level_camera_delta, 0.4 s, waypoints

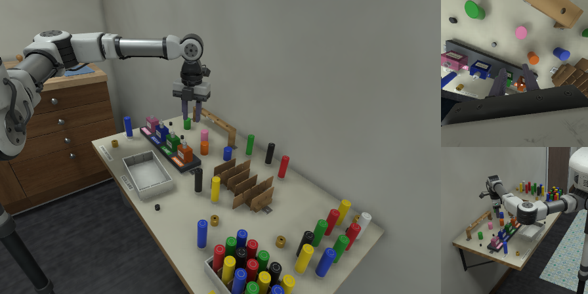R -71 398 754, 0 100 0, 97 0 -25, 33. Base. Camera 521, 4 56 83, 100 -7 0

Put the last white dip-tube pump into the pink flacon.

R519516651500500500500 B500500500
